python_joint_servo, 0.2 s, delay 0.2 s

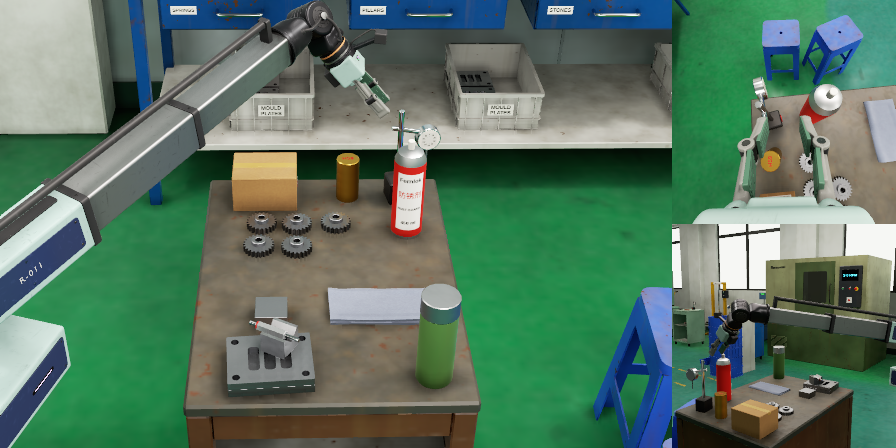R joints -71 99 246 244 -33 -77 -122, 498 924 258, 62 16 -77, 25 -97 0, 40. Torso joints 578. Base. Camera 912 -866 1263, -22 78 -58, 96 28 1
arm.servo_j([-1.237, 1.724, 0.246, 0.244, -0.579, -1.336, -2.134])
arm.gripper.move(0.040)
torso.move(0.578)
base.move(0.000, 0.000, 0.000)

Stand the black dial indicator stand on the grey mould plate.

arm.servo_j([-1.234, 1.708, 0.266, 0.263, -0.565, -1.297, -2.164])
